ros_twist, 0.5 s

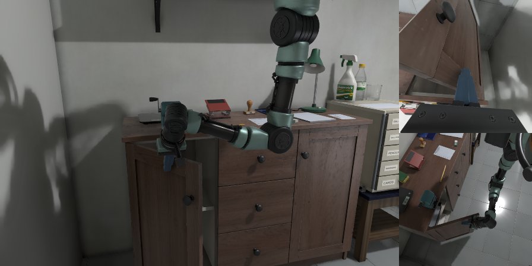R 402 130 308, 46 -40 -79, 66 75 0, 0. Camera -125 803 637, 50 -83 -25, -86 -51 -1

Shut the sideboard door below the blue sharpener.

twist: {linear: {x: -0.004, y: -0.184, z: -0.001}, angular: {x: 0.00, y: 0.00, z: -0.05}}
gripper: {position: 0.000}
